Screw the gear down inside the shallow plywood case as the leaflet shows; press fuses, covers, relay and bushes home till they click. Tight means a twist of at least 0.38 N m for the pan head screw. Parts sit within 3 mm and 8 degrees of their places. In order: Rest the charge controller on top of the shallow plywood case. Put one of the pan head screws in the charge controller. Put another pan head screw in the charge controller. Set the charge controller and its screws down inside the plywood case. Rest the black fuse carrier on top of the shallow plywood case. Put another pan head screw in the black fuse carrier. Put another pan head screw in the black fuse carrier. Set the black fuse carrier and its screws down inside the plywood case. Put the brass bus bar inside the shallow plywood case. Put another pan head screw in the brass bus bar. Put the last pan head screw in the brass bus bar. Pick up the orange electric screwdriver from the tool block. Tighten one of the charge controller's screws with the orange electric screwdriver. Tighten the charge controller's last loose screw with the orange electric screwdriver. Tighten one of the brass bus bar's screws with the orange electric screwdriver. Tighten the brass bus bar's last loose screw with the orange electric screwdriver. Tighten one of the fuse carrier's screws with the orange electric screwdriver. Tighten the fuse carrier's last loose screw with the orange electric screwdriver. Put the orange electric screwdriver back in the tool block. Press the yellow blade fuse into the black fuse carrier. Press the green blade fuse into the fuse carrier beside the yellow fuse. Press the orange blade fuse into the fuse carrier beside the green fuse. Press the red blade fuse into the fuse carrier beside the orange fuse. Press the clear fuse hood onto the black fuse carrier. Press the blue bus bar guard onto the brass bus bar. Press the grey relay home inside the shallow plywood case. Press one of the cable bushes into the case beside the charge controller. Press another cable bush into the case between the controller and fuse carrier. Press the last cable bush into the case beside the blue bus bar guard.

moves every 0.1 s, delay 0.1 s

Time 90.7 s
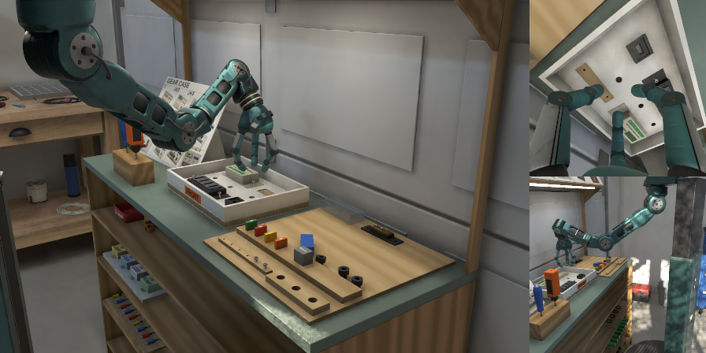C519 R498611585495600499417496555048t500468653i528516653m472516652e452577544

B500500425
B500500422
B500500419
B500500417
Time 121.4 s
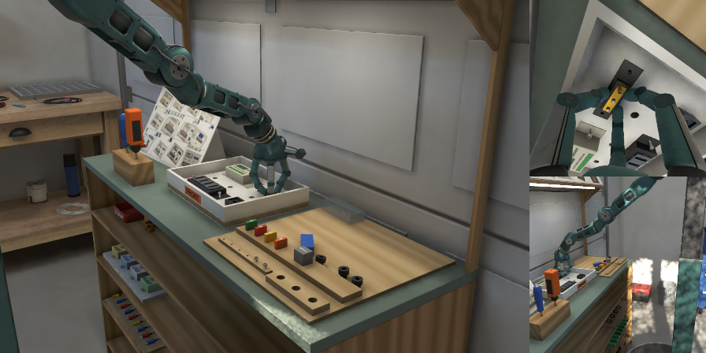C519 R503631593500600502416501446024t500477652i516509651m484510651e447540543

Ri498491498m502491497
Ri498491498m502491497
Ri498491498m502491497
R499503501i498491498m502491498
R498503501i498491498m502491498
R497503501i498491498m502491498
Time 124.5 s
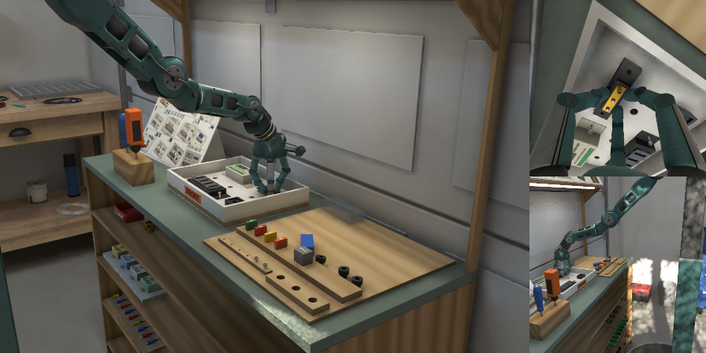C519 R503630593500600503416501446024t500477653i516509651m484509651e445543541

R500506499i498492498m502491497
R499504500500500500500i498492498m502492498
Ri498492498m502491498
Ri498492498m502491498
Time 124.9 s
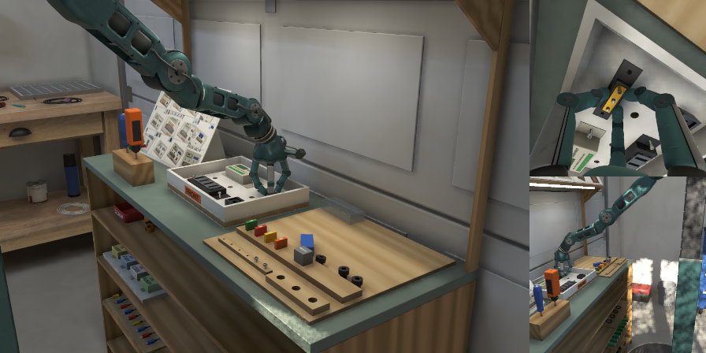C519 R503631593500600502415502447024t500477652i516509651m484510651e446541542

Ri498492498m502491498
Ri498492498m502491497
R499502500i498492498m502491497
R499503502i498492498m502491497
R498503502i498492498m502491498
R497503500i498492498m502491498
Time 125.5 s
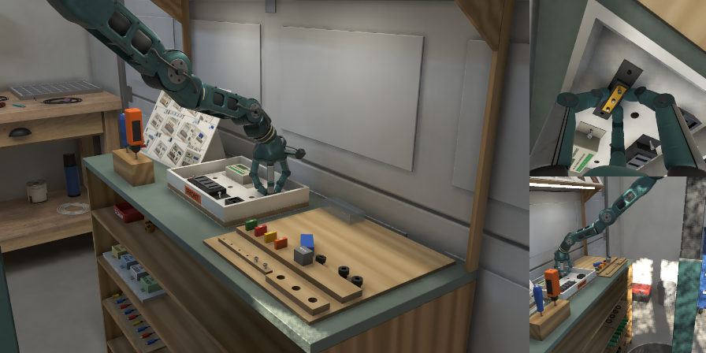C519 R503631593501600502415502447024t500477652i516509651m484510651e447540543

R498503501i498492498m502491498
R500503502i498492498m502491498
Ri498492498m502491497
R500503500i498492498m502491497
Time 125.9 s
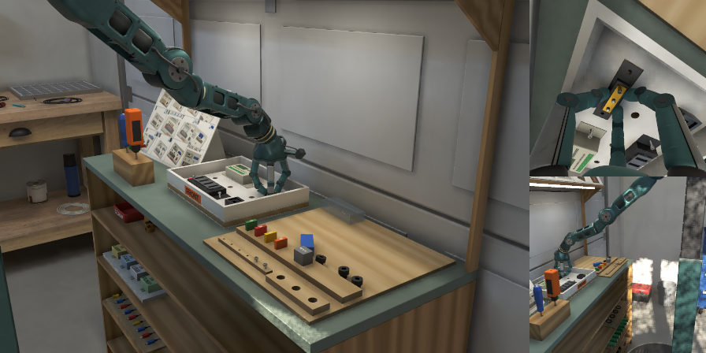C519 R503631593500600502415502447024t500477652i516509651m483510651e448539544

R499503500i498492498m502491497
Ri498492498m502491498
Ri498492498m502491498
Ri498492498m502491498
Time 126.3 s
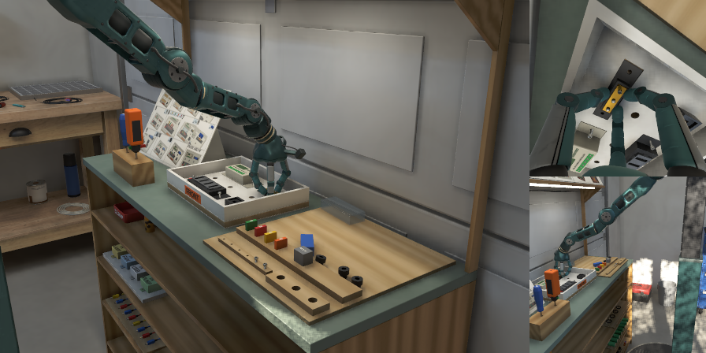C519 R503631593501600502415502447024t500477652i516509651m483510651e447540543

Ri498492498m502491497
Ri498492498m502491497
R498503502500500500500i498492498m502491497
R497503502i498492498m502491498
R497503501i498492498m502491498
R498503502i498492498m502491498
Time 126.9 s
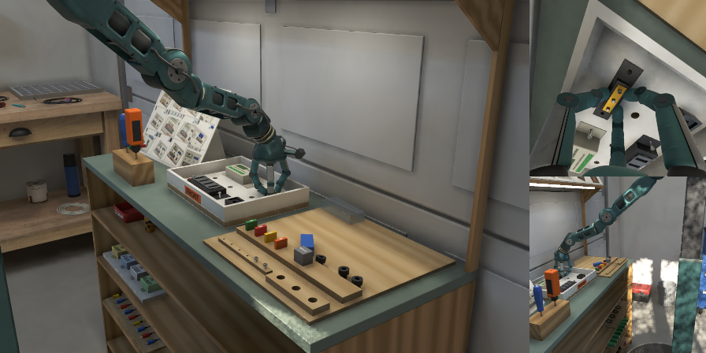C519 R503631593501600502415502447024t500477652i516509651m484509651e446541543

R500503503i498492498m502491498
R500503502i498492498m502491498
R500503501i498492498m502491498
R499503500i498492498m502491498
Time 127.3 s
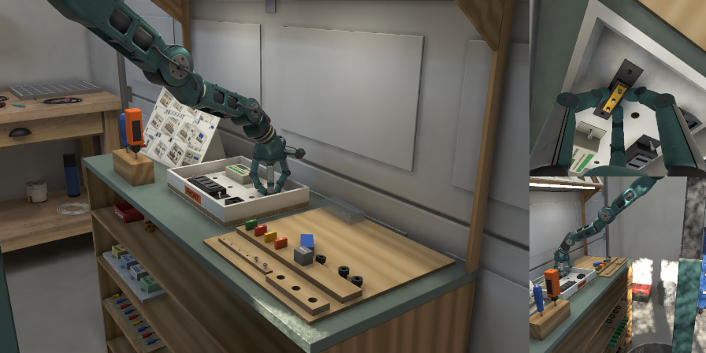C519 R503631593501600502415502447024t500477652i516509651m484510651e447540544

Ri498492498m502491497
Ri498492498m502491497
Ri498492498m502491497
Ri498492498m502491498
R500502500i498492498m502491498
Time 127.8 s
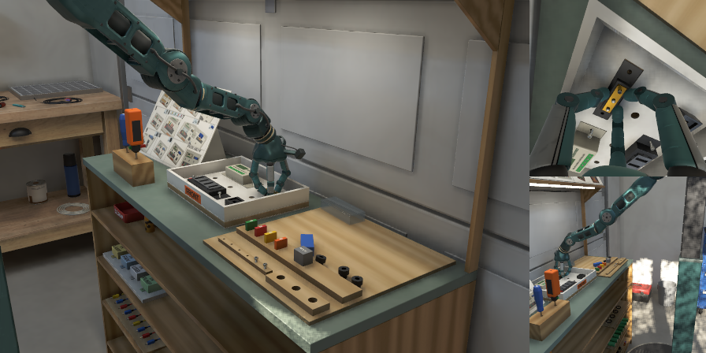C519 R503631593501600502415502447024t500477652i516509650m484509650e446541543

R500500500t500513494i497494498m503494498
Rt500506498i499497499m501496499
Rt500499500i501500500m500500499
Rm499501500
